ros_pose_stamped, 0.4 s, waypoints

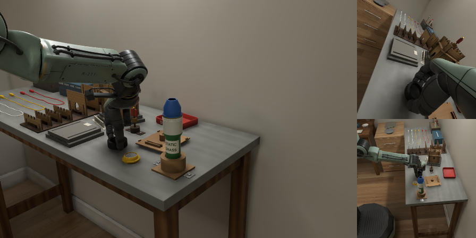R 607 79 25, -1 0 -100, 50 87 0, 49, tips 19 21 148, 31 89 150, 8 89 150, -13 51 67. Base. Camera 34 -608 405, 74 58 -34, 62 -79 -1
pose: {position: {x: 0.6070, y: 0.0788, z: 0.0245}, orientation: {x: -0.257, y: -0.966, z: 0.000, w: 0.004}}
gripper: {position: 0.0486}
thumb: {thumb_x: 0.0189, thumb_y: 0.0215, thumb_z: 0.1485}
index: {index_x: 0.0308, index_y: 0.0892, index_z: 0.1500}
middle: {middle_x: 0.0078, middle_y: 0.0893, middle_z: 0.1499}
ring: {ring_x: -0.0135, ring_y: 0.0514, ring_z: 0.0674}
base: {forward: 0.0000, left: 0.0000, turn_left: 0.000}

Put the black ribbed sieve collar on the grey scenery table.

pose: {position: {x: 0.6071, y: 0.0780, z: 0.0195}, orientation: {x: -0.257, y: -0.966, z: 0.000, w: 0.001}}
gripper: {position: 0.0336}
thumb: {thumb_x: 0.0189, thumb_y: 0.0294, thumb_z: 0.1470}
index: {index_x: 0.0303, index_y: 0.0847, index_z: 0.1490}
middle: {middle_x: 0.0078, middle_y: 0.0847, middle_z: 0.1489}
ring: {ring_x: -0.0135, ring_y: 0.0510, ring_z: 0.0676}
base: {forward: 0.0004, left: 0.0000, turn_left: 0.000}
